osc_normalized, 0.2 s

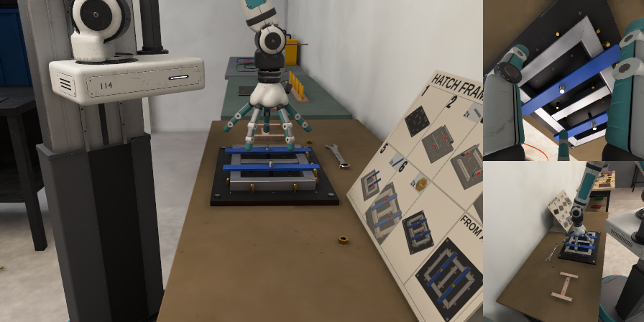R 277 334 944, -1 0 -100, 77 -64 0, 158, tips 0 -90 146, 113 -36 129, 53 73 147, -52 73 147, -113 -36 129. Base. Camera 1029 -380 1255, -72 60 -34, 64 77 -1

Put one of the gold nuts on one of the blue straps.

[-0.018, 0.060, 0.047, -0.002, 0.001, 0.046, -0.90, 0.000, 0.044, 0.000, 0.000, 0.000, 0.000, -0.025, -0.035, 0.000, 0.024, -0.034, 0.000, 0.000, 0.000, 0.000, 0.000, 0.000, 0.000]
